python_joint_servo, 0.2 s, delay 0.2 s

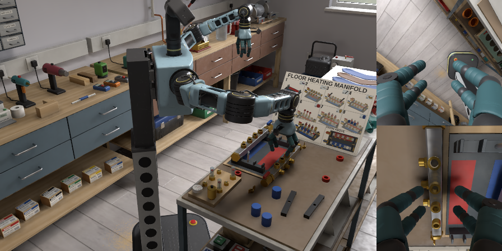R joints 104 65 -114 108 -87 77 87, 449 -295 99, -1 1 -100, -71 71 1, 46, tips 19 -31 131, 19 31 131, -19 31 131, -19 -31 131. L joints 101 64 -74 92 -84 115 -60, 463 360 310, 0 0 -100, 0 -100 0, 40, tips 19 28 131, 19 -28 131, -19 -28 131, -19 28 131. Torso joints 734. Base. Camera -103 -1535 889, 12 88 -46, 99 -15 -2
right.servo_j([1.816, 1.135, -1.990, 1.891, -1.523, 1.353, 1.514])
right.gripper.move(0.046)
right.move_thumb(0.019, -0.031, 0.131)
right.move_index(0.019, 0.031, 0.131)
right.move_middle(-0.019, 0.031, 0.131)
right.move_ring(-0.019, -0.031, 0.131)
left.servo_j([1.766, 1.123, -1.298, 1.606, -1.461, 2.014, -1.051])
left.gripper.move(0.040)
left.move_thumb(0.019, 0.028, 0.131)
left.move_index(0.019, -0.028, 0.131)
left.move_middle(-0.019, -0.028, 0.131)
left.move_ring(-0.019, 0.028, 0.131)
torso.move(0.734)
base.move(0.000, 0.000, 0.000)

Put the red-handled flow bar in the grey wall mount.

right.servo_j([1.812, 1.144, -1.993, 1.880, -1.537, 1.349, 1.497])
right.move_index(0.019, 0.031, 0.132)
right.move_middle(-0.019, 0.031, 0.132)
left.move_thumb(0.019, 0.028, 0.132)
